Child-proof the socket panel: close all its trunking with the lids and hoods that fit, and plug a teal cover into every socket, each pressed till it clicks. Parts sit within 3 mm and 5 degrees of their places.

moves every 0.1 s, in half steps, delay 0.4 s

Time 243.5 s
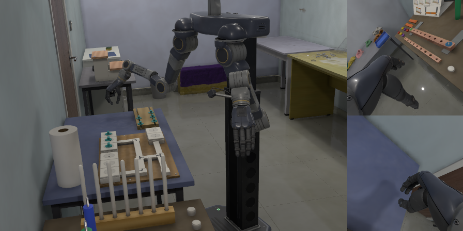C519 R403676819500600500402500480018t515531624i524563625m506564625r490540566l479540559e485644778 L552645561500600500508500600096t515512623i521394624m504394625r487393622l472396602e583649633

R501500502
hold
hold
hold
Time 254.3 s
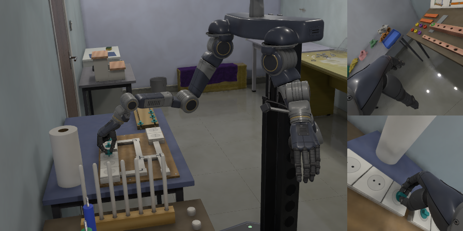C519 R421682650500600500402500480006t515537624i524558625m507558625r489543556l478542551e512644697 L589646514500600500509500600096t515512623i521394624m504394625r487393622l472396602e621649586

R501510502
R501518502
R501526502
R501534502
R502542504
R502546504t502517494i498494498m499494497
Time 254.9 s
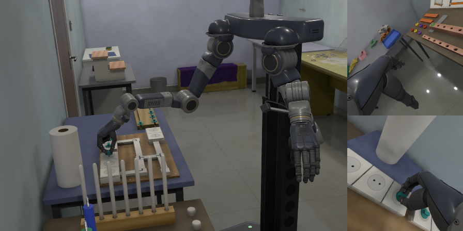C519 R421683650500600500402500480006t515537624i524558625m507557625r489543556l478542551e512644697 L589646514500600500509500600096t515512623i521394624m504394625r487393622l472396602e621649586

R502550504
R502552504
R502554504
R500550504
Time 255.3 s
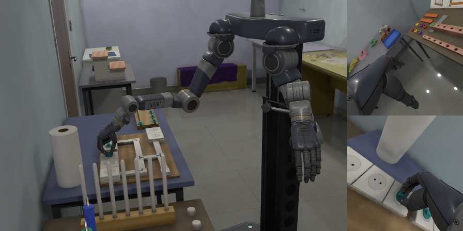C519 R421684649499600500402499480006t515536624i524558625m507557625r489543556l478542551e512644696 L590645514500600500509500600096t515512623i521394624m504394625r487393622l472396602e620649586

R502534504
R502516504
R502502504
R502494504
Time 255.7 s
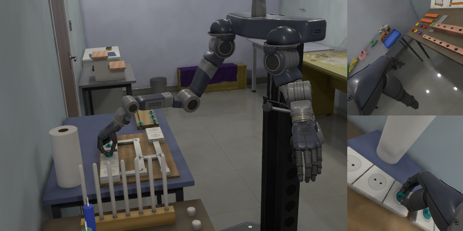C519 R421684649499600499402499480006t515536623i523558625m506557625r489543556l478542551e512644696 L590646514500600500509500600096t515512623i521394624m504394625r487393622l472396602e620649586

R502492504
hold
R501492502
hold
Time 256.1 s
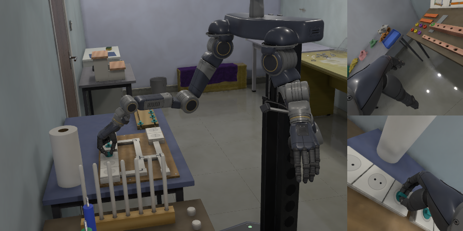C519 R421684650501600500402501480006t515536624i523558625m506557625r489543556l478542551e512644696 L589646513500600500509500600096t515512623i521394624m504394625r487393622l472396602e621650586

Rt501512496i499494498m499494497
R501496502t500504499i500498499m500498499
R501498502t500499500i500501500m500501500
Rt500498500i500502500m500502500
Rt500497500i500504500m500503500
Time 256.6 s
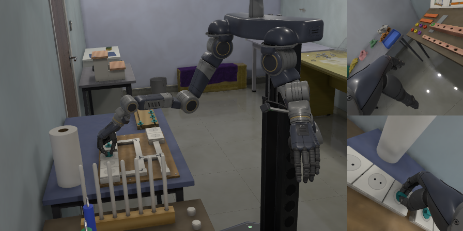C519 R421684650500600500402500480007t515536624i523559625m506558625r489543556l478542551e512644696 L589645513500600500509500600096t515512623i521394624m504394625r487393622l472396602e621649586

R501496502m500503500
R501494502i500501500
R504480503t500498500i500500501m500502500r500499502l500500502
R504466509t500498500r500498506l501498505
R511472541t500498500i500501500r500499505l500499503
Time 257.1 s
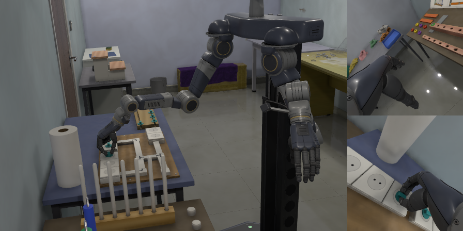C519 R421684650500600500402500480013t515533624i524562625m506561625r489543556l478542551e512644696 L589645514500600500509500600096t515512623i521394624m504394625r487393622l472396602e621649586

R519488579500502500500r500499503l501498505
R524498599t500499500r501498503l501499504
R524500604500502500500r501498504l501499503
R521500603500502500500r500499503l500500502e538518535
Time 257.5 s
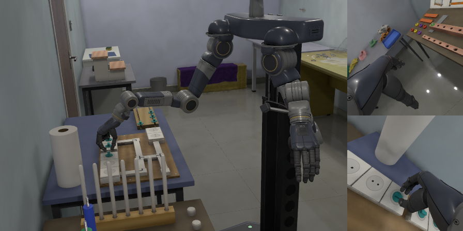C519 R421678653500600500402500480017t515531624i524562626m506563625r490541561l478540555e513645698 L589646513500600500509500600096t515512623i521394624m504394625r487393622l472396602e621649586

R523500602500504500500l500500501
R523500602r500501501
R523500602501502497500r500501501
R523500602r500501501
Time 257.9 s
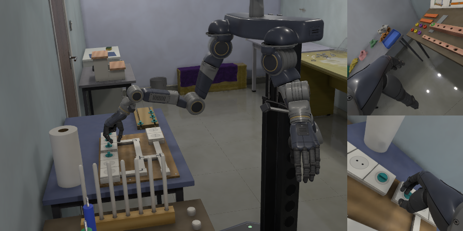C519 R426678675499600500402499482018t515530624i524563625m506563625r490539564l479539559e522650706 L589645514500600500509500600096t515512623i521394624m504394625r487393622l472396602e621649586

R523500602500504500500
R523500602
R523500602500502500500
R523500602500502500500
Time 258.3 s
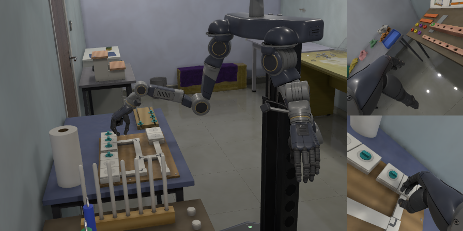C519 R432678697500600500401500483018t515530624i524563625m506563625r490540566l478539559e529652710 L589645514500600500509500600096t515512623i521394624m504394625r487393622l472396602e621649586

R523498602500504500500
R523498602
R523500602500502500500
R523500602500502500500
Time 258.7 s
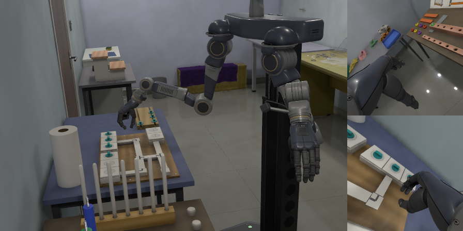C519 R436678717500600500401500485018t515530624i524563625m506563625r490540566l478539559e533653711 L589645514500600500509500600096t515512623i521394624m504394625r487393622l472396602e621649586

R524500599502504499500
R522500595
R520502586500502500500
R514510558
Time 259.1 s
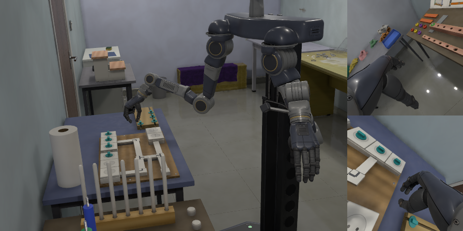C519 R441678739500600500401500488018t515530624i524563625m506563625r490540566l478539559e533653715 L589645514500600500509500600096t515512623i521394624m504394625r487393622l472396602e621649586

R509516529
R504512509
hold
hold
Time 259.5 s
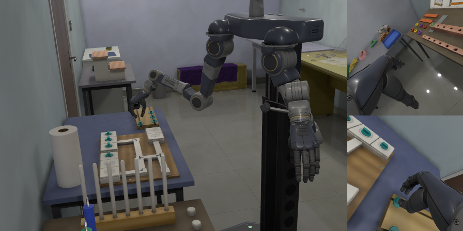C519 R446679759500600500401500489018t515530624i524563625m506563625r490540566l478539559e530651721 L589645514500600500509500600096t515512623i521394624m504394625r487393622l472396602e621649586

hold
hold
hold
hold
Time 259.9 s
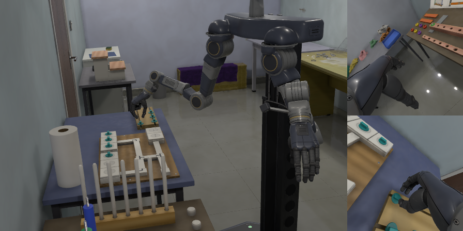C519 R446681760500600500401500489018t515530624i524563625m506563625r490540566l478539559e530651722 L589645514500600500509500600096t515512623i521394624m504394625r487393622l472396602e621649586

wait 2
R502512499500498500500
R502524499
R502528499498498501500
R503528501498496501500
R503520501500498500500
R503512501
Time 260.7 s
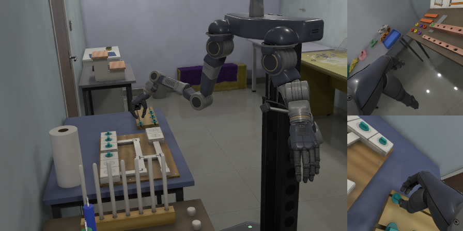C519 R446682760500600500401500489018t515530624i524563625m506563625r490540566l478539559e531651721 L589645514500600500509500600096t515512623i521394624m504394625r487393622l472396602e621649586

hold
hold
hold
Rt500504500i500496500m500495500
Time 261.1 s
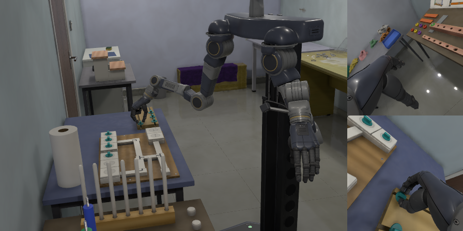C519 R447688760500600500401500487018t515530624i524563625m506563625r490540566l478539559e531651721 L589645514500600500509500600096t515512623i521394624m504394625r487393622l472396602e621649586

hold
Rt500504500i500496500m500495500
Rt500504500i500495500m500495500
Rt500504500m499500500
Rt500500499i500499500m500499500
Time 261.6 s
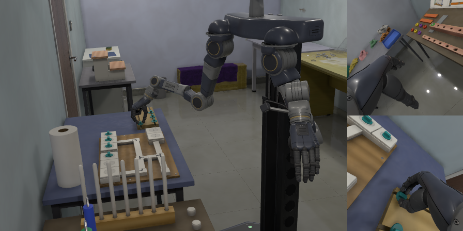C519 R447688760500600500401500487012t515533624i524561625m506560625r490540566l478539559e532651721 L589645514500600500509500600096t515512623i521394624m504394625r487393622l472396602e621649586

Rt501506498i499498499m500496498r500500499
Rt501513496i499495498m500492497r500500497l501500497
Rt502517494i498492497m499491496
Rr500500497
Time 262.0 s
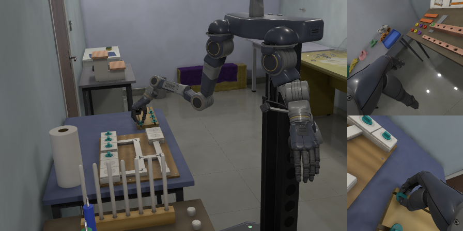C519 R446688760500600500401500487009t515535625i524558626m506559626r490540566l478539559e531651721 L589645514500600500509500600096t515512623i521394624m504394625r487393622l472396602e621649586

R502500499i498492497m499491496r500500497l501500497
hold
Rt501515495r500500497
Rr500500497l500500498
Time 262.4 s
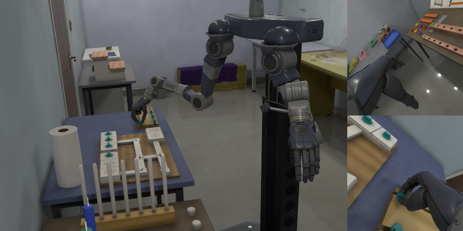C519 R447688760500600500401500487006t515536624i523558625m506558625r490540563l479539557e532651721 L589645514500600500509500600096t515512623i521394624m504394625r487393622l472396602e621649586

hold
R503490501
R503470501r500501498l500501499
R499448489
R496434467e497498504
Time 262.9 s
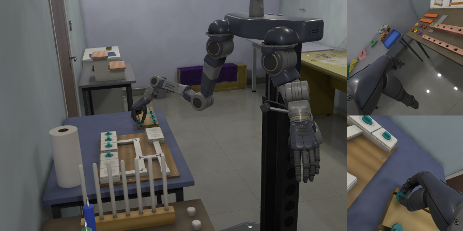C519 R446688760500600500401500487006t515536624i523558625m506557625r491540559l479539554e532651721 L589645514500600500509500600096t515512623i521394624m504394625r487393622l472396602e621649586

R492442440r499501499l500501499
R487464416
R484486399
R485496397500498500500r500502499l500501499
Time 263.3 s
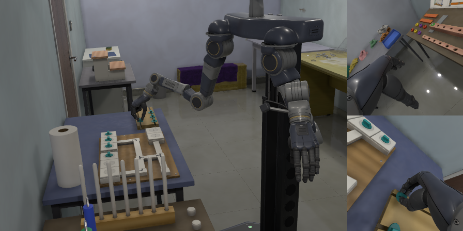C519 R446683759500600500401500487006t515536624i523558625m506557625r491541557l479540552e531651721 L589645514500600500509500600096t515512623i521394624m504394625r487393622l472396602e621649586

R486498399
R486498399498498501500
R485500397
R485500397
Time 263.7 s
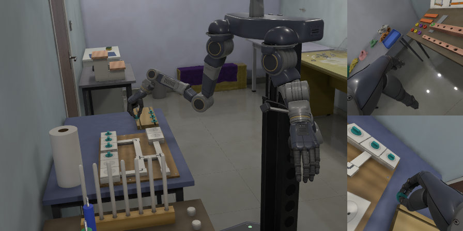C519 R443674739500600500401500487006t515536624i523558625m506557625r490541556l478541551e533653716 L589646514500600500509500600096t515512623i521394624m504394625r487393622l472396602e621649586

R485500397
R486500399
R484498399500498500500
R484498399
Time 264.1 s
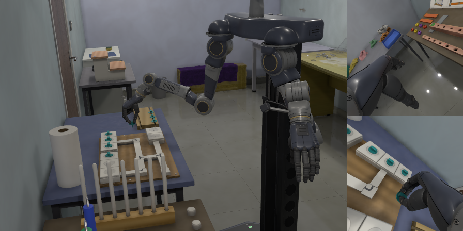C519 R439674719500600500401500486006t515536624i523558625m506557625r490543556l478542551e534653712 L589645514500600500509500600096t515512623i521394624m504394625r487393622l472396602e621649586

R484498399
R486500399
R486498399498498501500t500515495
R486498399
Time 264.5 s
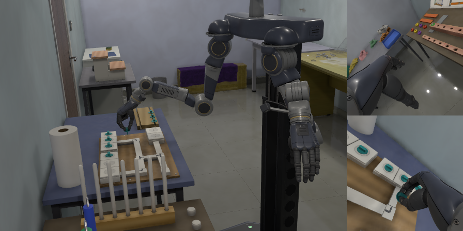C519 R435674693500600500401500485006t515536624i523558625m506557625r490543556l478542551e530653708 L589646514500600500509500600096t515512623i521394624m504394625r487393622l472396602e621649586

R484498399e454478477
R484498399
R484498399
R485500397500498500500
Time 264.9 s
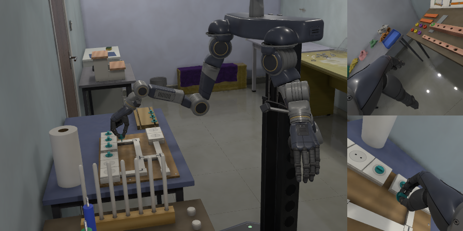C519 R431674671500600500401500484006t515536624i523557625m506557625r490543556l478542551e523650704 L589646514500600500509500600096t515512623i521394624m504394625r487393622l472396602e621649586

R486502403
R486506409
R490512432
R497520464
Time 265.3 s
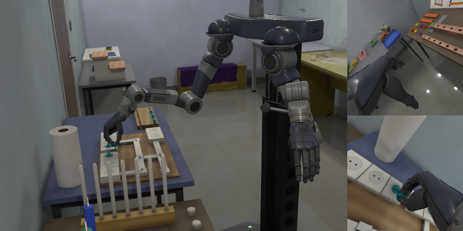C519 R427674651500600500401500484006t514536624i523557625m506557625r490543556l478542551e515646698 L589646514500600500509500600096t515512623i521394624m504394625r487393622l472396602e620649586

R499520489
R500510500
hold
hold
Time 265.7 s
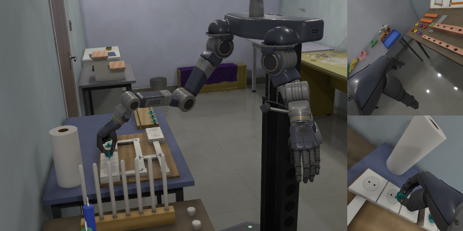C519 R424676630501600500401501483006t514536624i523557625m506557625r490543556l478542551e507638687 L589646513500600500509500600096t515512623i521394624m504394625r487393622l472396602e620649586

hold
hold
hold
R502498504
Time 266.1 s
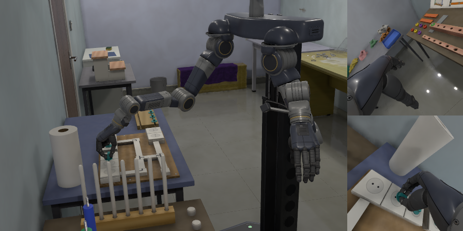C519 R424679629500600500401500484006t514536624i523557625m506557625r490543556l478542551e507638687 L589646513500600500509500600096t515512623i521394624m504394625r487393622l472396602e620649586

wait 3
R503502501500496500500
R503506501500492500500
R504510503
R502510504
R501510502
R501510502
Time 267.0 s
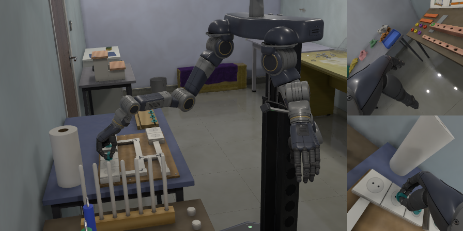C519 R424679629500600500402500481006t514536624i523557625m506557625r490543556l478542551e507639688 L589646513500600500509500600096t515512623i521394624m504394625r487393622l472396602e620649586

R501508502
hold
hold
hold
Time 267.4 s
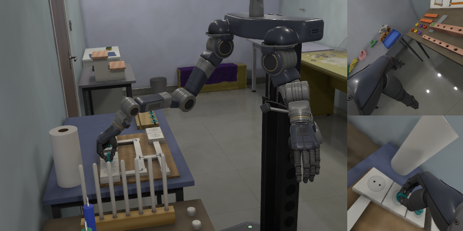C519 R424681629500600500402500480006t514536624i523557625m506557625r490543556l478542551e508639688 L589646514500600500509500600096t515512623i521394624m504394625r487393622l472396602e620649586

R502510504
R502518504
R502526504
R502534504
R502544504
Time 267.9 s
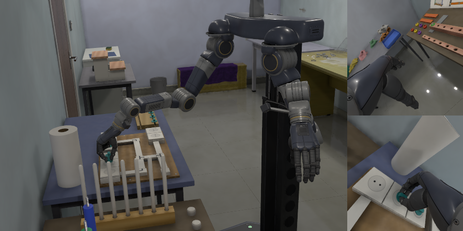C519 R424682629500600500402500480006t514536624i523557625m506557625r490543556l478542551e508639688 L589646514500600500509500600096t515512623i521394624m504394625r487393622l472396602e620649586

R502548504t503517494
R503552505
R503554505
hold
